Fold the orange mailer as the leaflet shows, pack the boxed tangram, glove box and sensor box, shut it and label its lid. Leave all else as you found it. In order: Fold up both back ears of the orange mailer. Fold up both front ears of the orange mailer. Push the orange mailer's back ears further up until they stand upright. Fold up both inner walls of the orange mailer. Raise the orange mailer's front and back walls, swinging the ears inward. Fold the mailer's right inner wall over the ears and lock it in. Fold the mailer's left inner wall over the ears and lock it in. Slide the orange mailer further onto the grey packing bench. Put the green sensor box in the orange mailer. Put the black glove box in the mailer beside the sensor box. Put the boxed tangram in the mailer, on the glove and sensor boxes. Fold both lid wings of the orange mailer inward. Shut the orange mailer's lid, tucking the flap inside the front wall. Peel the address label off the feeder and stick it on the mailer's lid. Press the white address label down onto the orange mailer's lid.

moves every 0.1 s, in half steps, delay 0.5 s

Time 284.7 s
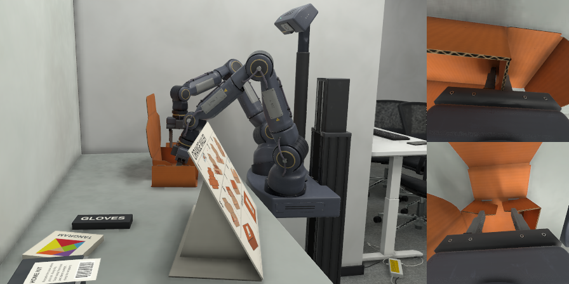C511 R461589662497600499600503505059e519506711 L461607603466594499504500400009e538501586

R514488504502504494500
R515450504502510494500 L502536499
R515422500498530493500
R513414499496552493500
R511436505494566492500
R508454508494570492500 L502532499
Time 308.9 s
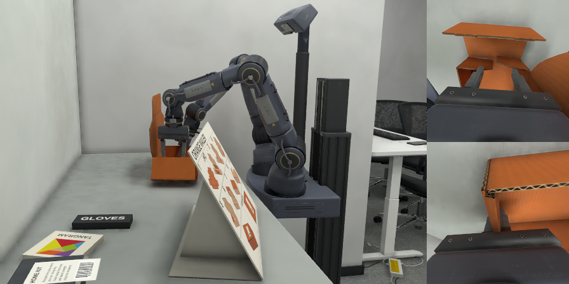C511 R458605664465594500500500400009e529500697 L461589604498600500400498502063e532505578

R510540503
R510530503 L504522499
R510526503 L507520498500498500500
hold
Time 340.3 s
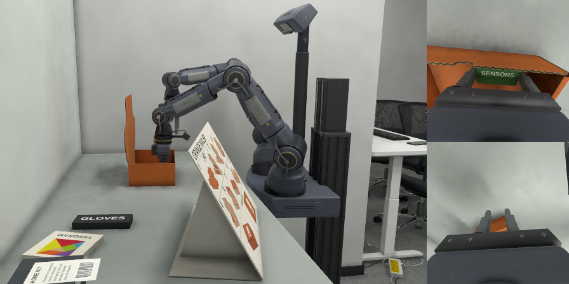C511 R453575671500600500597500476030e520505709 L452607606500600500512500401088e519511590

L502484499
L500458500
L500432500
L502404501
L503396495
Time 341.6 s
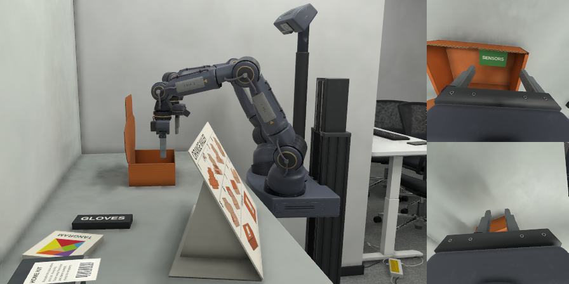C511 R453575671500600500597500476030e520505709 L452581600500600500512500401101e528505586

hold
hold
hold
hold
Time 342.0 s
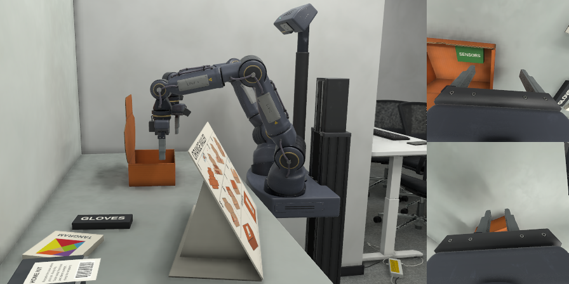C511 R453575671500600500597500476030e520505709 L454580579500600500512500401101e531505578

L501500502
hold
hold
hold
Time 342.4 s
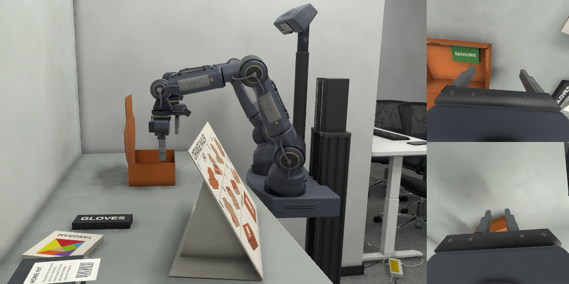C511 R453575671500600500597500476030e520505709 L454580578500600500512500401101e531505578

R502496501 L502496501
R502488501e498490501 L502486501e498488501
R502474501e496476501 L502474501e498476501
R502462501e496462499 L502462501e498462501
R502454501e498458499 L502454501e498458501
R502444501e499456498 L502442501e499454502
R502442501e501456498 L502442501e500456500
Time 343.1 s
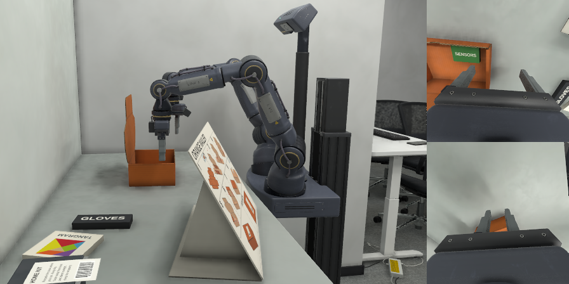C511 R453574671500600500597500476030e520505709 L454580579500600500512500401101e531504579

R502454501e498458499 L502454501e498458499
R502454501e498456499 L502454501e498456499
R502454501e496456499 L502454501e498456501
R502456501e498456499 L502456501e498456501
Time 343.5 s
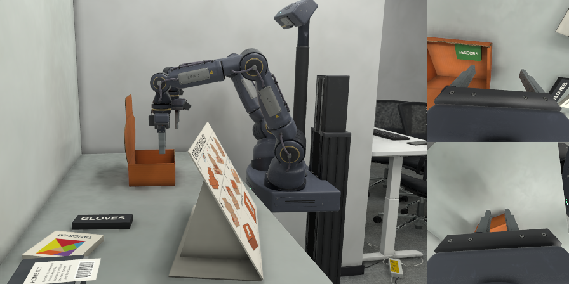C511 R453566671500600500597500476030e520496710 L454571579500600500512500401101e532496579

R502458501e496456499 L502456501e498456501
R502454501e498456499 L502454501e498456499
R502452501e498456499 L502452499e498456499
R502454499e498456499 L502454499e498456499
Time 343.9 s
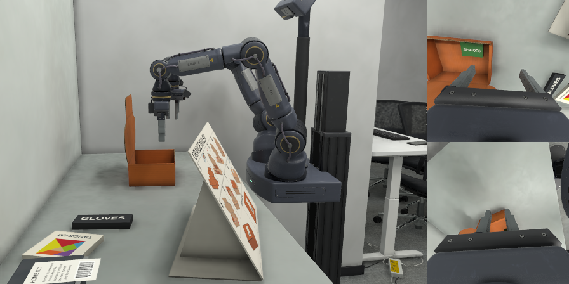C511 R452556671500600500597500476030e520487710 L454561579500600500512500401101e532487579

R502456501e498458499 L502456501e498456501
R502452501e498456499 L502454501e498456501
R502454501e498456499 L502454501e498456501
R502458501e498456499 L502458501e498456499
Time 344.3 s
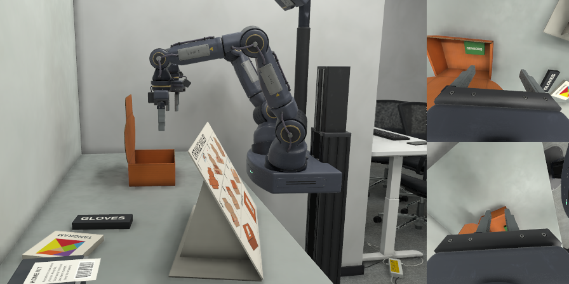C511 R452547671500600500597500476030e520478710 L454552579500600500512500401101e532477579

R502470501e496458499 L502468501e496458499
R502480501e496472499 L502480501e496472501
hold
hold
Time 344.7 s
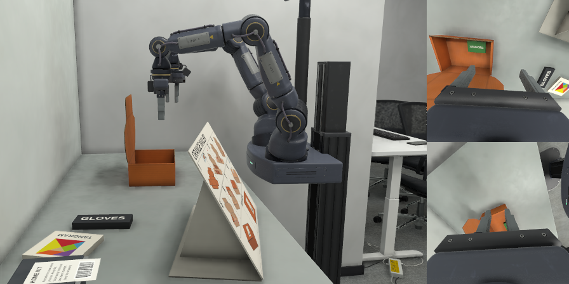C511 R452538671500600500597500476030e520469710 L454543579500600500512500401101e532468579

hold
hold
hold
B501502500
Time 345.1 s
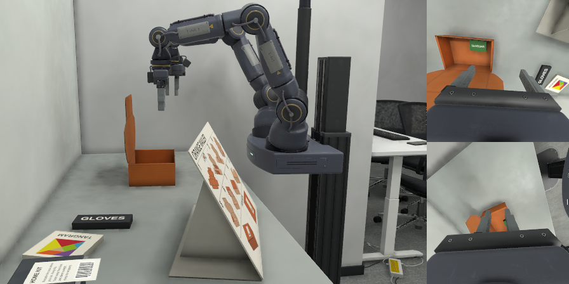C511 R452532671500600500597500476030e520463710 L454538579500600500512500401101e531462579

B507510500
B515522499
B524534499
B531543499
B534548499
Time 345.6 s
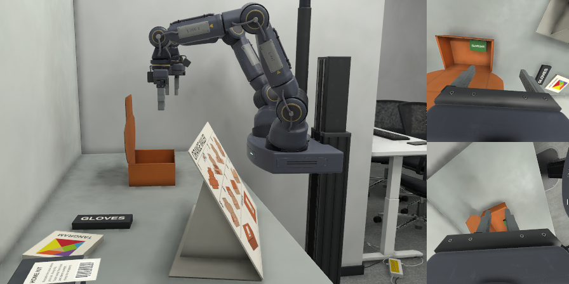C511 R452532671500600500597500476030e520463710 L454537579500600500512500401101e531462579

B535551498
B533547498
B529540498
B521529499
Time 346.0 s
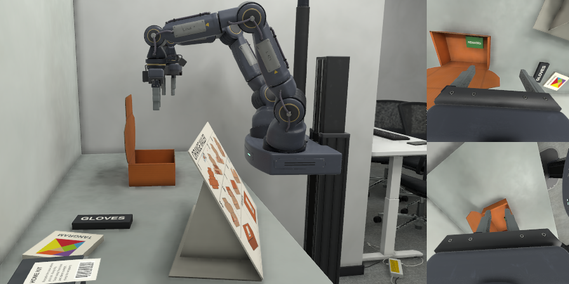C511 R446532661500600500597500476030e512463696 L448537569500600500512500401101e523462566

B513519500
hold
hold
hold
